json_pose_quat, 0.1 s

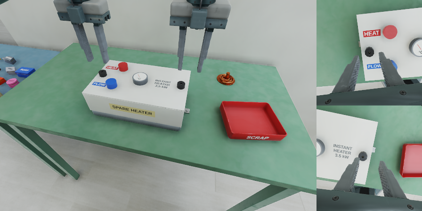R 523 -162 1019, -1 0 -100, -32 -95 1, 46. L 630 123 1007, 0 1 -100, -32 -95 0, 46. Camera 135 -11 1280, 67 -9 -73, -14 -99 0
{"right": {"position": [0.523, -0.162, 1.019], "rotation": [0.003, 0.986, -0.164, -0.003], "gripper": 0.046}, "left": {"position": [0.630, 0.123, 1.007], "rotation": [0.003, -0.987, 0.162, 0.001], "gripper": 0.046}}

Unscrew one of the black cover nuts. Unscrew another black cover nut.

{"right": {"position": [0.526, -0.145, 1.010], "rotation": [0.002, 0.877, -0.480, 0.000]}, "left": {"position": [0.631, 0.124, 1.000], "rotation": [0.003, -0.925, 0.380, 0.001]}}
